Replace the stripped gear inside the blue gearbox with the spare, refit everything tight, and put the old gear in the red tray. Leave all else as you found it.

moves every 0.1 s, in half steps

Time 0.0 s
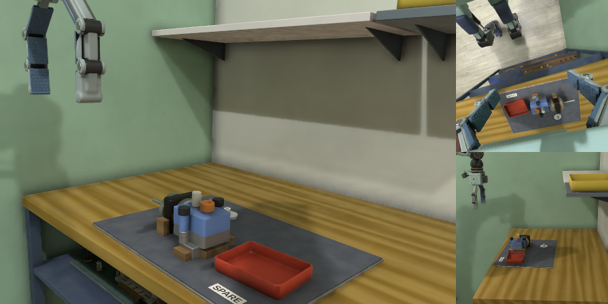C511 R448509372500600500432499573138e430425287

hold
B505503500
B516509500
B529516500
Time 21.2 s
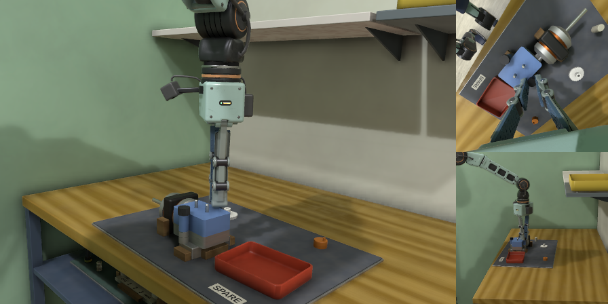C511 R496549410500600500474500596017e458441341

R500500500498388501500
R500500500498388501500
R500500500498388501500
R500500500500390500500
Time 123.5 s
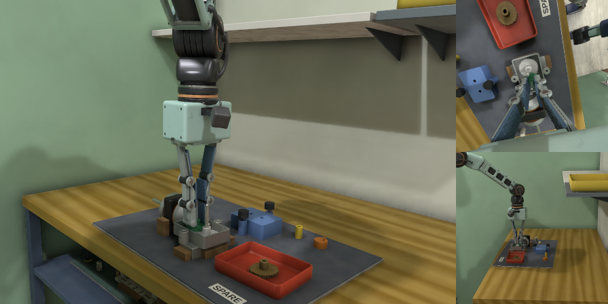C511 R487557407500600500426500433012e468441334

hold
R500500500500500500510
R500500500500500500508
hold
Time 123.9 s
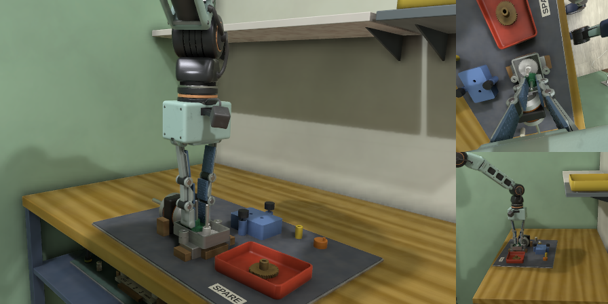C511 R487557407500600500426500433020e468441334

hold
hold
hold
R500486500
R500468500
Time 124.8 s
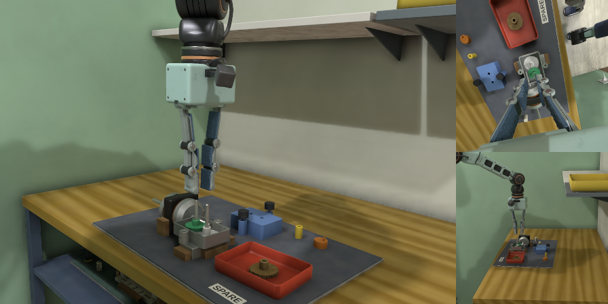C511 R489543407500600501426501433020e465438330

R566488514498500501500
R588512518
R599532522
R596542522
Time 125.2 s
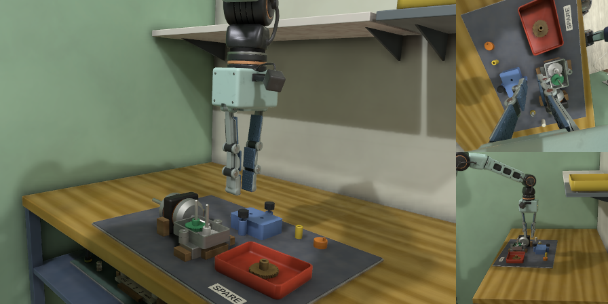C511 R506544411499600500426499433024e474445335

R596550522
R594554522
R582550518
R569544514
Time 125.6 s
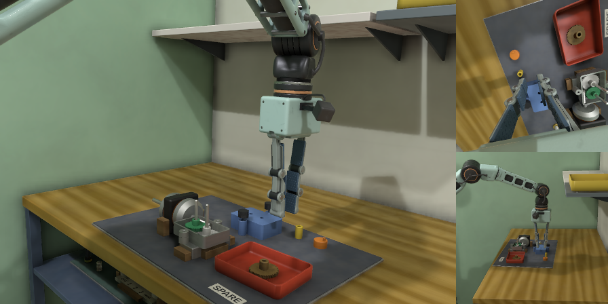C511 R527555416499600499426499433024e486459343

R547532512
R526520509
R510508502
R503502500
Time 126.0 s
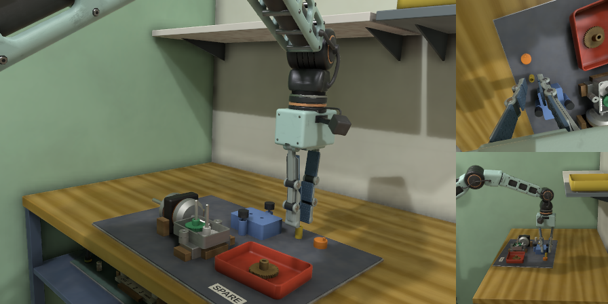C511 R532559417499600500426499433024e489466345

hold
hold
R500512500
R500522500
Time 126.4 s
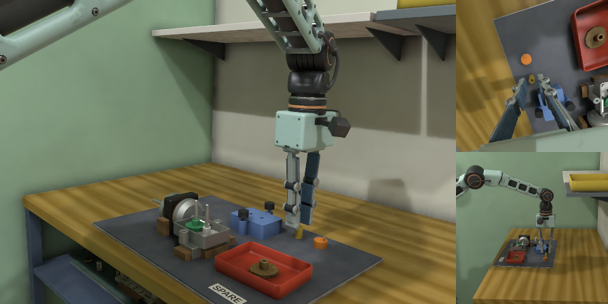C511 R533561417500600500426500433024e489466345

R500522500
R500516500
hold
R502506499
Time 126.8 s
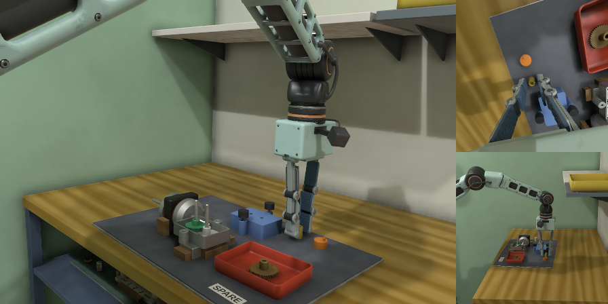C511 R533564417500600500426500433024e490467346

hold
R500500500500500500484
hold
hold
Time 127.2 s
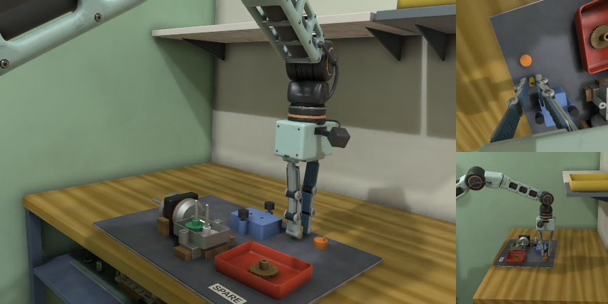C511 R533564417500600500426500433017e490467346

R500500500
hold
hold
R500500500500500500496
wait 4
R496486498
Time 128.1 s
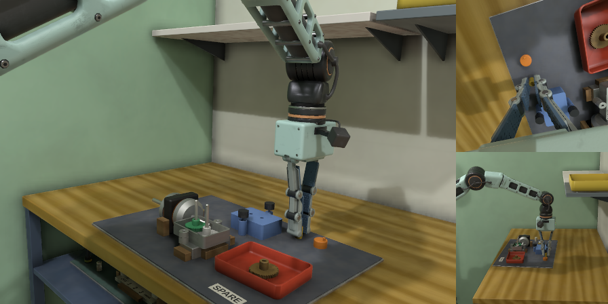C511 R533564417500600500426500433011e490467346

R488472495
R463458485
R436452476
R417448469
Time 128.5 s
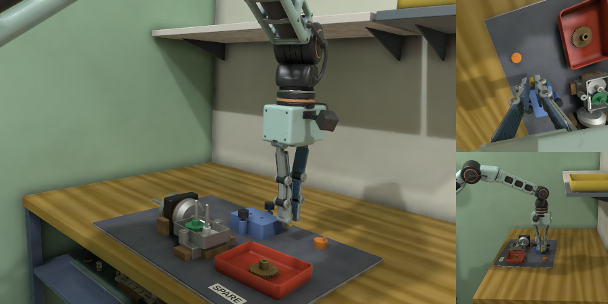C511 R527557415500600500426500433011e485457341

R407450467
R405454464
R405456464
R411464469
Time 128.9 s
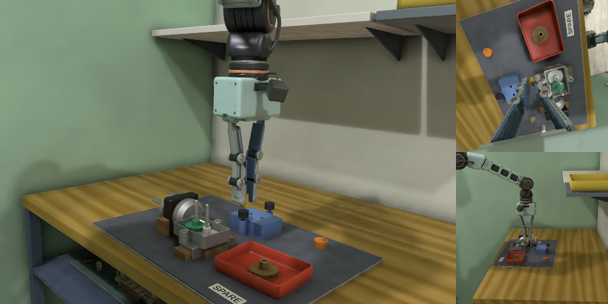C511 R504546406501600501426501433011e472442332

R424476474
R446492481
R469502490
R489504496
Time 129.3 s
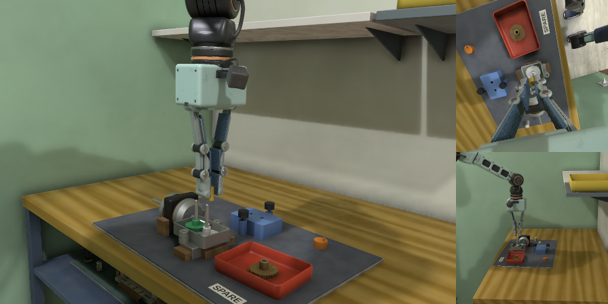C511 R492543402500600500426500433011e465436327

hold
R500500500
hold
R500502500
R500506500
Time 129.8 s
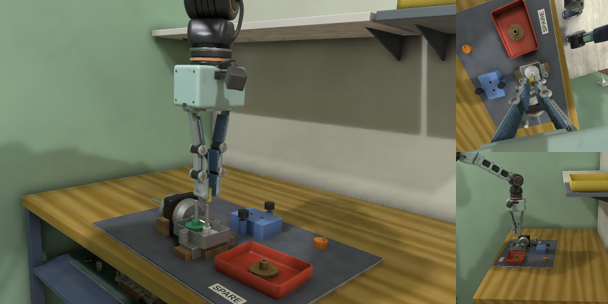C511 R492543402500600500426500433011e465436327

R500512500
R500524500
R500534500
R500536500
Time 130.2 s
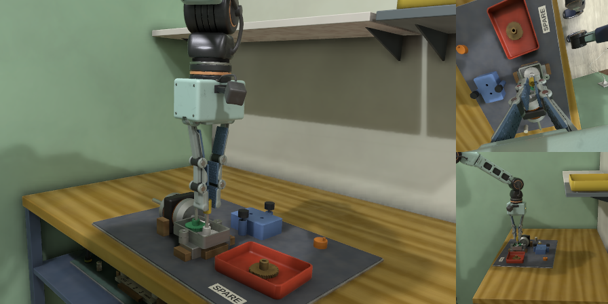C511 R492549402500600500426500433011e467438329

R500534500
R500526500
R500518500
hold
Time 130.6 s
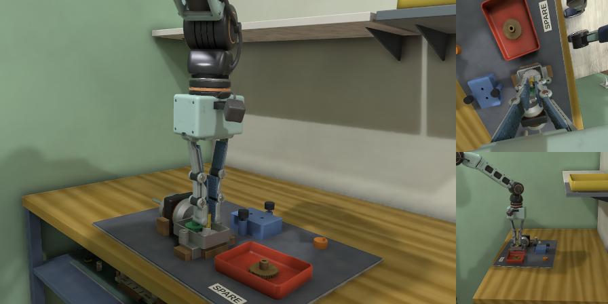C511 R492554402500600500426500433011e468439331

hold
hold
R500500500500500500510
R500500500500500500508
hold
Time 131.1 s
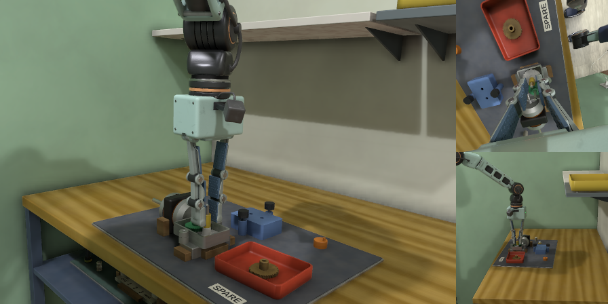C511 R492554402500600500426500433020e468439331

hold
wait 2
R500488500
R500472500
R500452500
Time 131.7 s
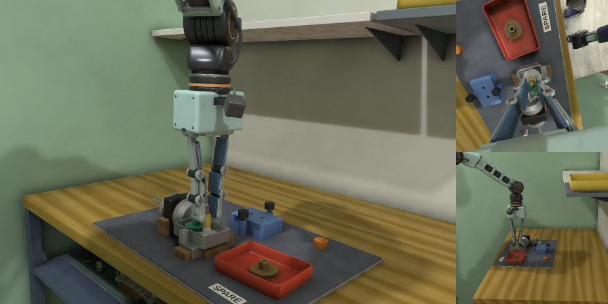C511 R492552402500600500426500433020e467438330

R500440506
R497450530
R493466559500500500514
R489480584
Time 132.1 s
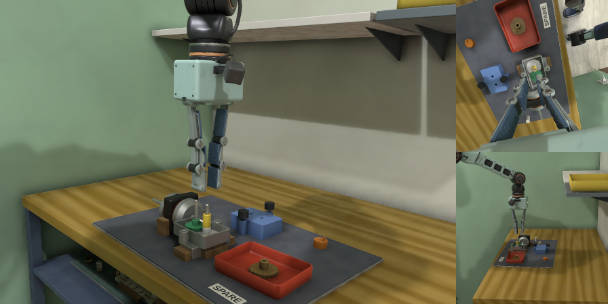C511 R492541406500600500426500433020e466438331

R487484597
R487494600
R488502601
R488518598
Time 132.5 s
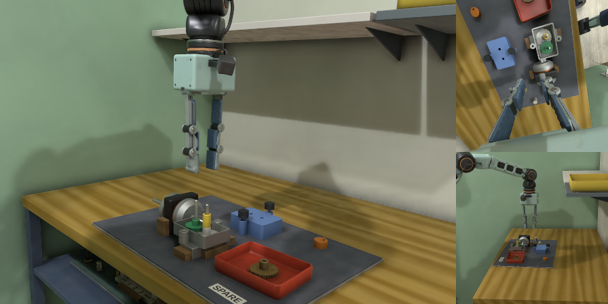C511 R488539429499600499426499433034e468450347

R490534594502500499500
R491552575
R492566555
R498570531
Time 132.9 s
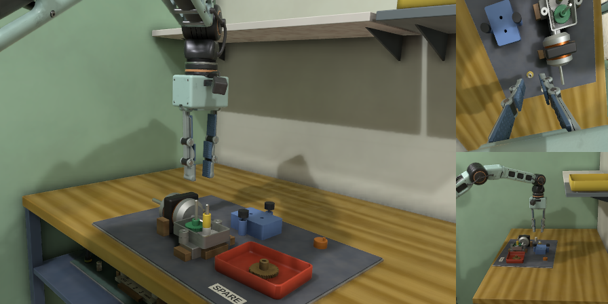C511 R486549446500600499426499433034e468465362

R501564513
R501548502
R500530500
R502514499
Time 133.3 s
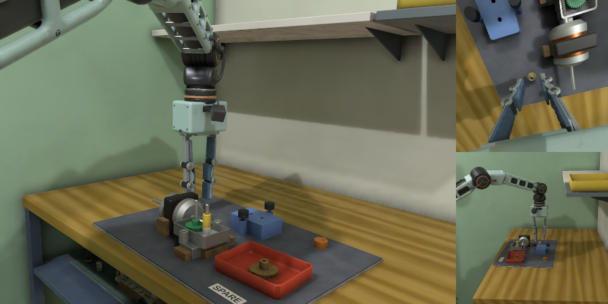C511 R486560447500600500426500433034e469470364

hold
hold
hold
R498512501
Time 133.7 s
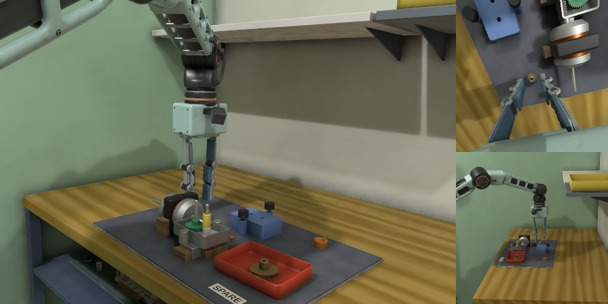C511 R486560447500600500426500433034e469469364

R498524501
R500526500
R500518500
R500510500
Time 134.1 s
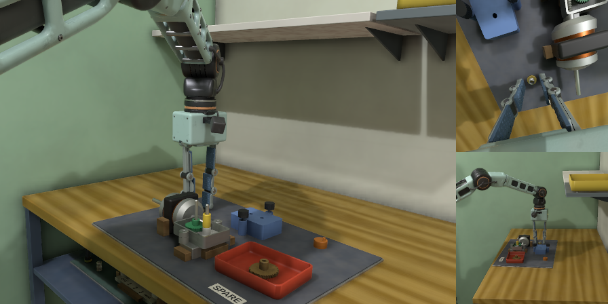C511 R486565447500600500426500433034e470471365

R500506500
hold
hold
R500500500500500500482
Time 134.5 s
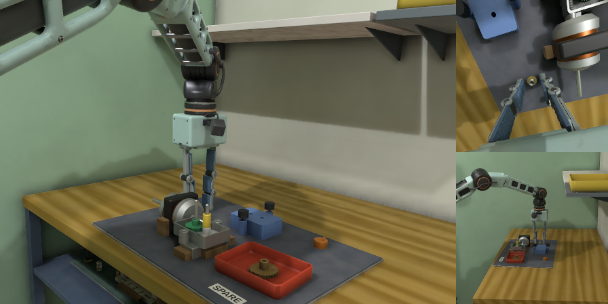C511 R486566447500600500426500433034e470471365

hold
hold
hold
hold
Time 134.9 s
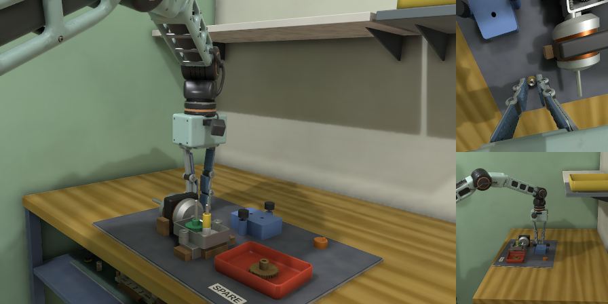C511 R486566447500600500426500433020e470471365

hold
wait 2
R500486500
R500470500
R500452500e502488490
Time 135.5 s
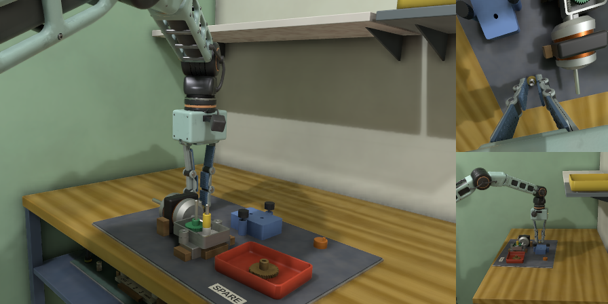C511 R486564447500600500426500433020e469470364

R500440497
R502432487
R499432477
R500442463
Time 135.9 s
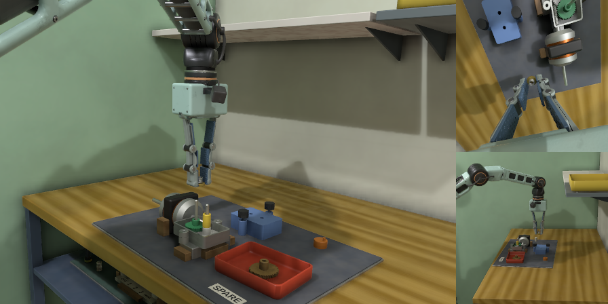C511 R486551446500600500426500433020e469464360

R502450451
R502460439
R502470432
R502480426
